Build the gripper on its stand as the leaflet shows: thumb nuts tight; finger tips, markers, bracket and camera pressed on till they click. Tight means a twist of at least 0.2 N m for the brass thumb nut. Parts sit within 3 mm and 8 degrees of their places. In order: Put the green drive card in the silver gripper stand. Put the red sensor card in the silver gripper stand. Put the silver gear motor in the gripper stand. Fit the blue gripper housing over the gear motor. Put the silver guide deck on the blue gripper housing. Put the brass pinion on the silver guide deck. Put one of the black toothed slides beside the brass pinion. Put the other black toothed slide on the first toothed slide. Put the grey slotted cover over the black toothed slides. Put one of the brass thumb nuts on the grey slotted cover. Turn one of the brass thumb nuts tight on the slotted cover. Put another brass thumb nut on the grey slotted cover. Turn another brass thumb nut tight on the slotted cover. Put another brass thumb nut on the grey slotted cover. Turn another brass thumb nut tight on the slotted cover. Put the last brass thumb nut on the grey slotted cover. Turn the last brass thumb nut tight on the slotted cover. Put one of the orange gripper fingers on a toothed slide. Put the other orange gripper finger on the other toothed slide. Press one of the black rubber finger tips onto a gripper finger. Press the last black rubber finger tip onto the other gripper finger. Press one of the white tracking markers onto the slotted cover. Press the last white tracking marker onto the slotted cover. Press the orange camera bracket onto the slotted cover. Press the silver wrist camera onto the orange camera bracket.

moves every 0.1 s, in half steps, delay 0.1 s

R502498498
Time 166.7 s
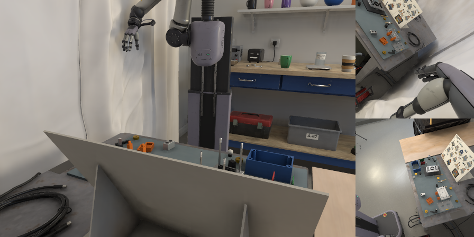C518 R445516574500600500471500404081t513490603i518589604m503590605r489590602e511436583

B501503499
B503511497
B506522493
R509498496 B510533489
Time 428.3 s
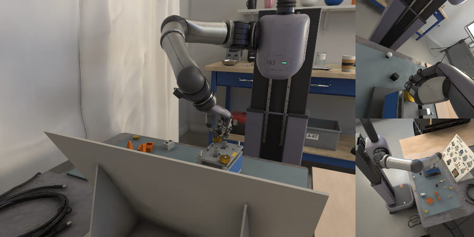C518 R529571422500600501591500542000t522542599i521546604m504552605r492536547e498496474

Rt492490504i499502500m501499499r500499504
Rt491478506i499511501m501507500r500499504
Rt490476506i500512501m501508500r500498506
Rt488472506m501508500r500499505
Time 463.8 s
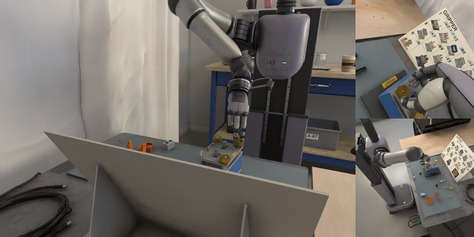C518 R543565413499600501483501401029t513519604i520560605m505560606r492534555e504474473

R500498498500366498500
R499496496498366498500
R497496495498366500500
R496496497500366500500
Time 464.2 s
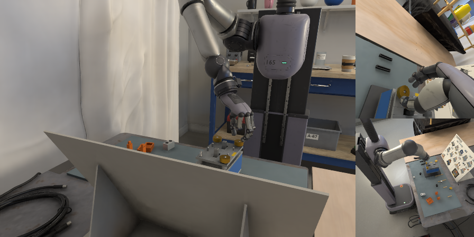C518 R543565412500600499560500420029t513519604i520560605m505560606r492534555e509465474

R498498500502366500500e557512430
R500498502504366501500
R504498501504366501500
R504498501504366501500
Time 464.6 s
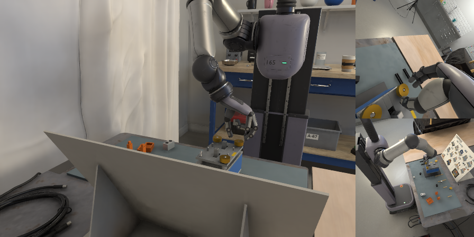C518 R542565412499600499600501490029t513519604i520560605m505560606r492534555e519465462

R504498501502368500500e551546439
R502500500502368500500
R504508501502368500500
R504518501502370500500
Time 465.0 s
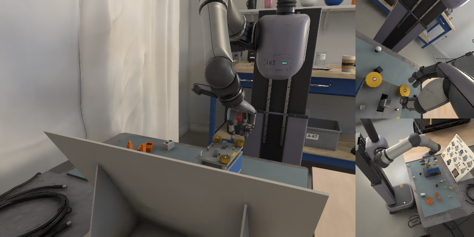C518 R542565412500600499575501566029t513519604i520560605m505560606r492534555e527473451

R504524501502390500500
R504524501502414500500e531526478
R504516501502448500500e514516491
R502508502500476500500
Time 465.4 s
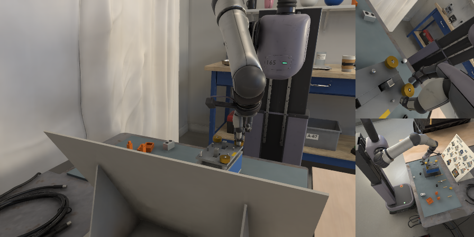C518 R543569412500600500521500598029t513519604i520560605m505560606r492534555e536479445

hold
hold
hold
hold
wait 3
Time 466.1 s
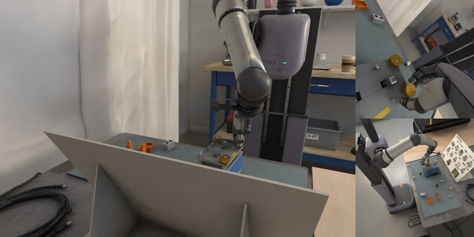C518 R543570412500600500515500599029t513519604i520560605m505560606r492534555e536480445

hold
Rt500504500i500496500m500494499
hold
Rt500504500i500496500
Rt500504500i500496500m501500500
Rt500499500i500496500
Ri500499500
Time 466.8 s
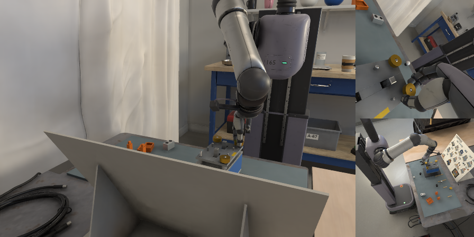C518 R543570412500600500515500599021t513522605i520555605m505557605r492534555e536480445

Rt500506499i499498500m500496499r500500499
Rt501513497i499495498m499493498r500500497
Rt501510498i499496499m499495499
Rt501509497i499495498m500494498
R502498500500512502500t500510497r500500498
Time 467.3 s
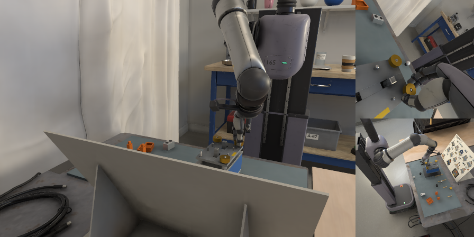C518 R543570412500600500515500599019t513524604i520555605m505556605r492534553e536480445

R502498500500534502500t500511497i499494498m500493497r500500498
R500498502500566500500r500500498
R500498502498598500500m499493498r500500498
R500498502498620500500
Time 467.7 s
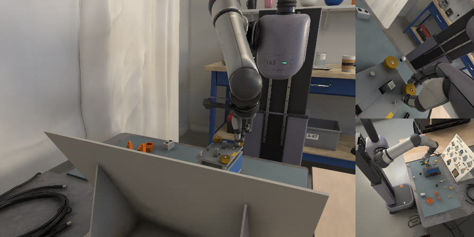C518 R543570412499600500540500592019t512524604i519555605m505556605r492534551e534480445

R502498500498630500500r500500498
R502498500500634500500t502511497m500492497r500501498
R502498500500634500500t502513497i499493499m500491497e446460556
R500498498500636500500t502515495i499492498
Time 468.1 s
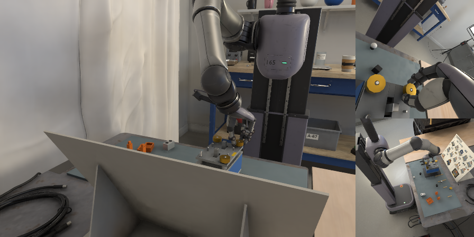C518 R543570413499600500593501537018t512524604i520554605m505556605r492534548e522476453

R500498498498636500500m500490497r500501499
R500498500498636500500
R500498500498634500500
R498500500500634500500
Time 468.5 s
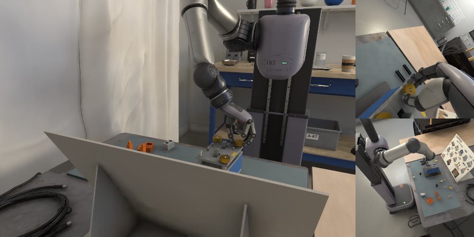C518 R543570413500600500590500457018t513524604i520554605m506555606r492536547e514469464

R500500500500634502500
R500500500500634502500e434552554
R498500502500634502500
R498500502500634502500
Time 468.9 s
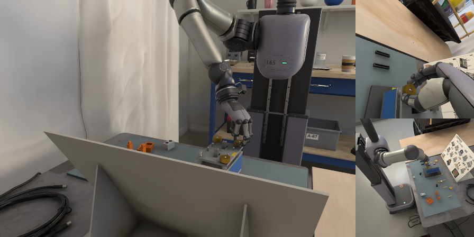C518 R543570413500600500530500405018t513524604i520553605m506555605r492536547e505471474

R498498502500634502500
R498498502500634502500
R498500502500634502500e547532422
R498500502499634504500
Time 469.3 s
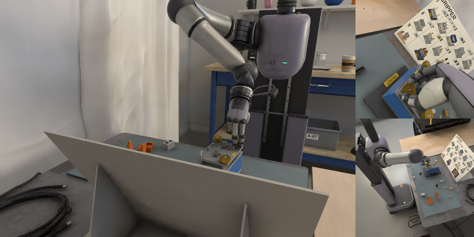C518 R543570412501600501451501413018t514524604i520554605m506555606r492536547e503481470

R500498502499634504500t499516495i499493498m499492496
R500498502499634504500
R500498502500634502500e545546448
R500498502500636502500
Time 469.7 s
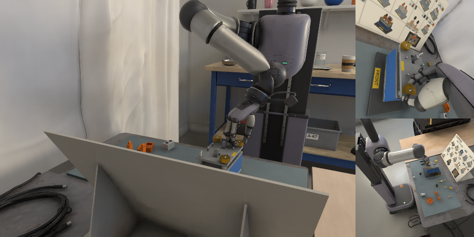C518 R543570412500600500403500476018t513524604i520553605m505554605r492536547e513486457

R499500504500634502500e537532467
R500500502500634502500
R500498502500634502500e531512478
R500498502500634500500
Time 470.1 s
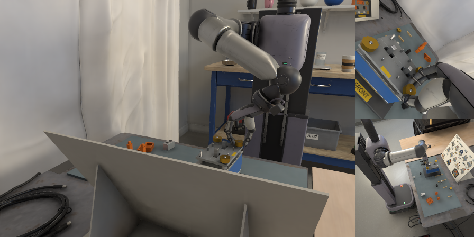C518 R543570412500600500416500555018t512523604i520553605m505554605r492536547e519493450

R500498502498634500500
R502498502498634500500
R502498502500636502500
R502498502500636500500
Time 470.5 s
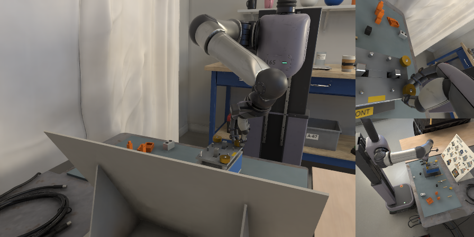C518 R543570412500600500483500599018t512524604i520553605m505555605r492536547e520497449

R502498500500634500500
R500498500500634500500t502514496i499496499m500493497
R500498500500634502500t502511497i499497499r500501499
R500498500500634502500
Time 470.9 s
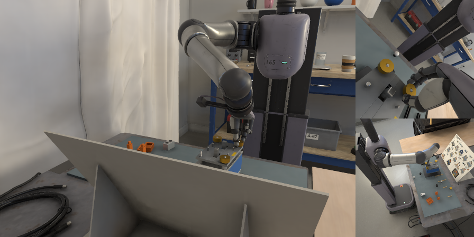C518 R543570412500600500561500580018t511524604i520553605m506555605r492536547e512500455

R500498500498634500500t502512497i499495499m499492497
R500500500498636500500t502514496i499494498m499491497
R500500500498636500500t502515496i499493498e442482594
R500498500498622500500m499490497
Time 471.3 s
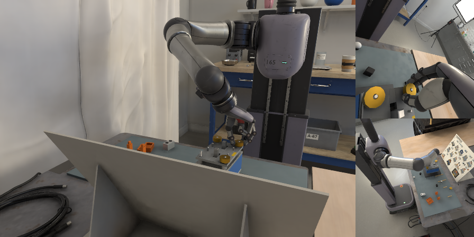C518 R543570413499600500600501510018t512525604i520554605m505556605r492537546e500498469

R500498500498600500500m499490496
R500498500498568500500t501507498i499496499m500495498
R500498498498536500500t500499500i500499500m501500500
Rt500498500i500501500m501501500
